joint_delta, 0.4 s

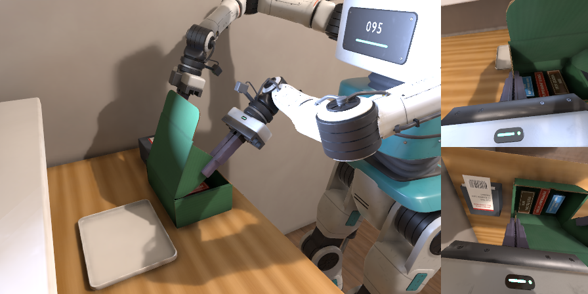R joints 108 46 -120 99 -95 55 45, 571 -229 165, 37 8 -93, -19 98 1, 2. L joints 71 -1 -97 95 22 -104 109, 516 -30 136, 76 20 -62, 26 -96 2, 2. Torso joints 389. Base. Camera 650 591 524, -23 -86 -46, -96 26 0

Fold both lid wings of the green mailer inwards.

R491560475592350436566528 L486498420522415493528501 B500500500
